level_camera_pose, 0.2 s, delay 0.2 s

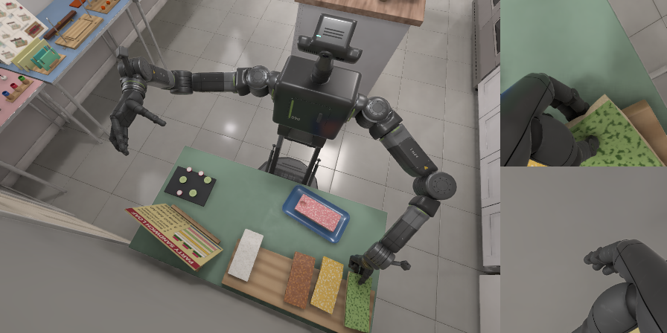R -293 519 335, 66 18 -73, -73 -5 -68, 96, tips 15 -12 123, 21 106 124, 4 106 125, -13 107 122, -28 104 102. L 425 1085 -12, -18 67 -72, -16 -74 -65, 12, tips 16 -33 123, 23 -60 125, 6 -60 125, -10 -41 59, -22 -41 54. Base. Camera 1993, -2 91 42, 100 2 0
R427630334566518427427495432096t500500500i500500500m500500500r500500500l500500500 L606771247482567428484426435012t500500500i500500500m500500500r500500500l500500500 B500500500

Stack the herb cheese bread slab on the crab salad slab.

L606768247482567428484426435008t500498499i500501500l500501500
